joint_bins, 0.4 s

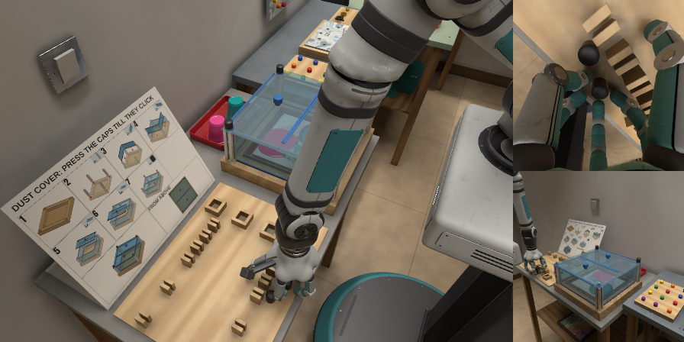R joints -41 45 124 -1 11 132, 359 262 16, 0 0 -100, 0 -100 0, 32, tips 0 -25 147, 82 -27 147, 14 20 147, -14 19 146, -23 -8 147. Torso joints 781. Base. Camera 239 626 777, 33 -59 -73, -87 -49 0

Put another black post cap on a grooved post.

128 128 128 128 129 128 43 128 132 129 128 128 128 126 125 128 129 126 128 131 129 128 128 128 128 128
